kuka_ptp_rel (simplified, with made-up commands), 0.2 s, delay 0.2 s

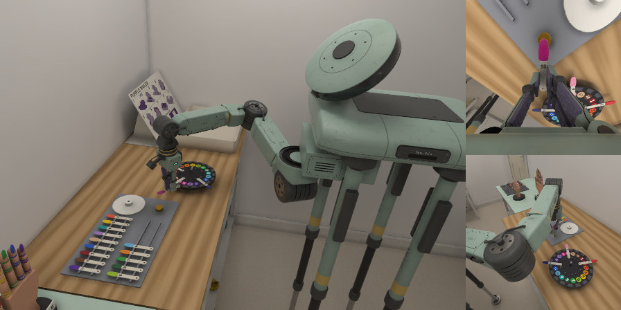R joints 67 104 -83 111 -75 95 -5, 662 -94 99, -5 -5 -100, 76 -65 0, 11. Torso joints 617. Base. Camera 358 928 853, 7 -86 -50, -99 -12 7

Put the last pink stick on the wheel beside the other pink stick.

PTP_REL {A1 4.01, A2 -1.63, A3 0.40, A4 -1.22, A5 -1.74, A6 0.16, A7 -14.46}
GRIP(8.8)
